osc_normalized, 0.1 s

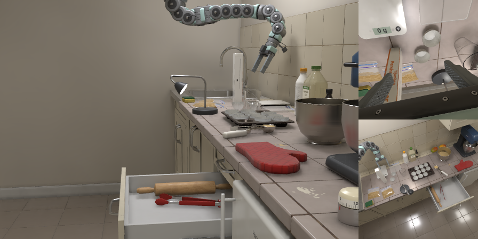R 347 -531 1125, -47 13 -87, -27 -96 0, 110. Base. Camera -1189 -2370 1236, 48 86 -16, 87 -49 -1

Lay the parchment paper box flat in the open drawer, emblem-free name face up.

[-0.001, 0.012, -0.003, 0.003, 0.009, -0.003, -1.00, 0.000, 0.000, 0.000]
